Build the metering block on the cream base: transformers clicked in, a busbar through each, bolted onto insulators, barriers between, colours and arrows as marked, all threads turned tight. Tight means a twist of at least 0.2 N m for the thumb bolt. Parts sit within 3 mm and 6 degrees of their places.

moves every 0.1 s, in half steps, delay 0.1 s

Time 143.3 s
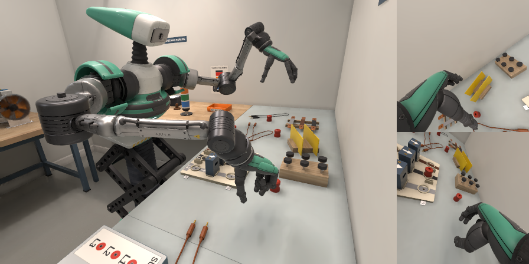C521 R534581358500600500586500551039t515520624i524574625m507573625r490540566l478539560e434526359 L583530476500600501412500547096t515512623i521394624m504394625r487393622l472396602e538540543

R496506378497572500500e484488497
R496506378497570500500e496492499
R496504378497570500500
R498506383497570500500
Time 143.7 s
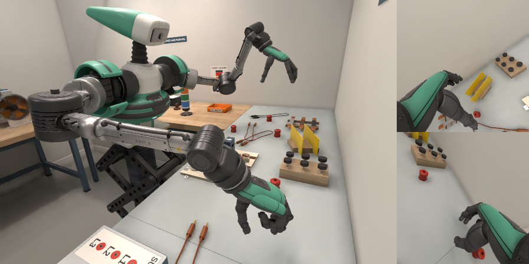C521 R533583333500600500600500503039t515520624i524574625m507573625r490540566l478539560e431524358 L583530476500600501412500547096t515512623i521394624m504394625r487393622l472396602e538540543

R498504388497566500500
R499504405499556499500
R499502426499542499500
R499502456497526500500
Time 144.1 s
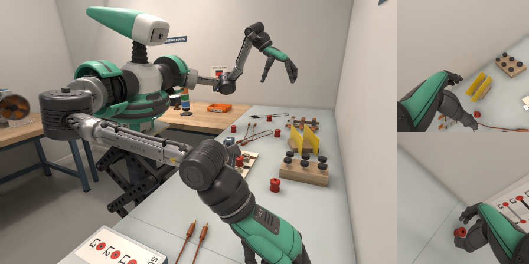C521 R532584312500600501592500461039t515520624i524574625m507573625r490540566l478539560e435524359 L583530476500600501412500547096t515512623i521394624m504394625r487393622l472396602e538540543

R500498482497512500500
hold
hold
hold
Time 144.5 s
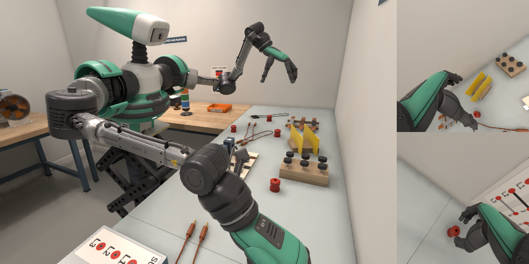C521 R532584308501600500588499453039t515520624i524574625m507573625r490540566l478539560e438524360 L583530476500600501412500547096t515512623i521394624m504394625r487393622l472396602e538540543

hold
hold
R499502501
hold
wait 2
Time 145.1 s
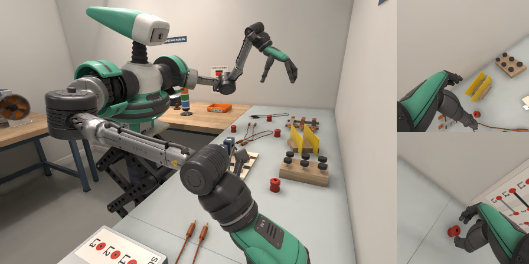C521 R532584308500600499588499453039t515520624i524574625m507573625r490540566l478539560e438524360 L583530476500600501412500547096t515512623i521394624m504394625r487393622l472396602e538540543

R500516500501500501500
R501534499
R501544499e514512505
R501538499
R499520499
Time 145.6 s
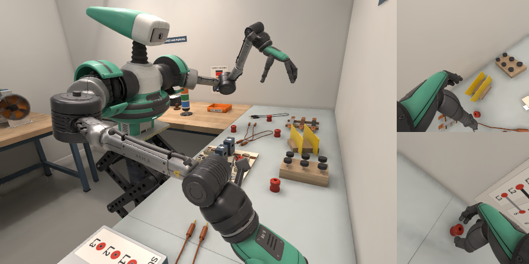C521 R532590308500600500588500453039t515520624i524574625m507573625r490540566l478539560e440526360 L583530476500600501412500547096t515512623i521394624m504394625r487393622l472396602e538540543

hold
hold
R500500500
hold
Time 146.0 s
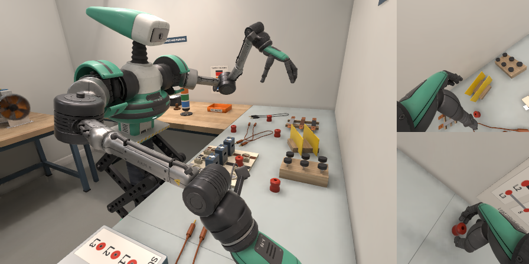C521 R532592308500600500588500453039t515520624i524574625m507573625r490540566l478539560e440527361 L583530476500600501412500547096t515512623i521394624m504394625r487393622l472396602e538540543

hold
Rt500503500i500497500m500498500
Rt500508500i500492500m500492500
Rt500509500i500491500m500492500
Rt501505500i499498500m500498500r500500499l501500499
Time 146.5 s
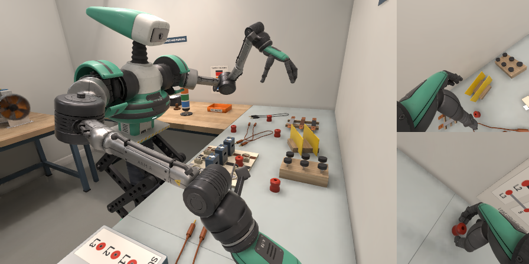C521 R532593308500600500588500453033t515522624i524571625m507571625r490540566l478539560e440527361 L583530476500600501412500547096t515512623i521394624m504394625r487393622l472396602e538540543

Rt500499500i500498500m500500501r500501500l501500500
Rt501504499i500497499m500498499
Rt501511497i499493498m500494498r500501498l500500498
Rt502517495i499491498m499491497r500500497
